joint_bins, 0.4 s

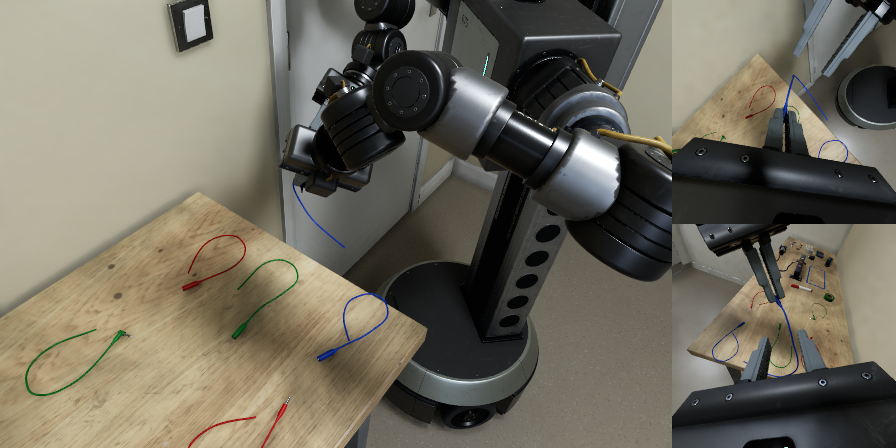R joints 126 -12 -106 110 -36 -36 -47, 459 237 239, 56 70 -45, 82 -38 43, 38. L joints 131 69 -109 113 -60 32 -133, 492 326 246, 27 -58 -77, -92 9 -39, 6. Torso joints 664. Camera 531 904 698, -11 -72 -68, -99 13 2

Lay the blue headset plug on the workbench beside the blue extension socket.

128 128 128 128 128 128 128 95 130 141 134 137 122 103 179 0 128
